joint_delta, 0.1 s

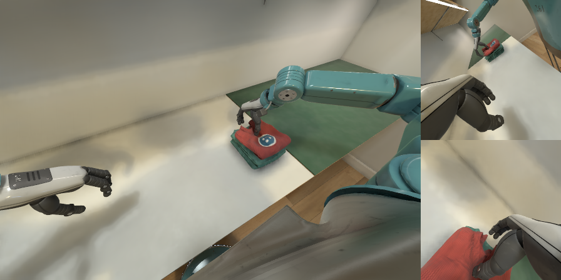R joints 92 87 -85 127 66 -63 44, 452 -367 74, -14 0 -99, 99 2 -14, 74, tips 15 2 125, 21 92 126, 4 92 126. L joints 98 63 -79 133 95 -59 -4, 400 140 142, 0 0 -100, -28 96 0, 37, tips 15 -21 124, 21 -73 125, 4 -73 125. Torso joints 199. Base. Head -30 50. Camera 183 -39 467, 56 -32 -77, -50 -87 0

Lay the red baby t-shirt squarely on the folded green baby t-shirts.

R498499500499494507503500t500500500i500500500m500500500 L500500500500500500500499t500500500i500500500m500500500 E501500
